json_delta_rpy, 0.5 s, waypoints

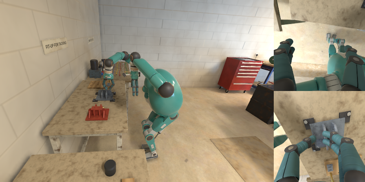R 525 45 126, 5 -2 -100, 98 -20 6, 16, tips 0 -17 145, 12 16 147, -12 16 147. L 335 307 224, 0 0 -100, 0 -100 0, 126, tips 0 75 145, 12 -74 147, -12 -74 147. Base. Camera 489 1150 619, -19 -88 -43, -98 18 5

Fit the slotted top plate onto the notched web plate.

{"right": {"position": {"x": 0.4, "y": -0.4, "z": -0.1}, "grip": 0.13, "thumb": {"thumb_x": 0.0, "thumb_y": -0.3, "thumb_z": 0.1}, "index": {"index_x": 0.0, "index_y": -0.3, "index_z": -0.8}, "middle": {"middle_x": 0.0, "middle_y": 0.2, "middle_z": 0.3}}, "left": {"position": {"x": 0.4, "y": -0.2, "z": 0.1}}, "base": {"forward": -30.8, "left": 61.9, "turn_left": -3.9}}
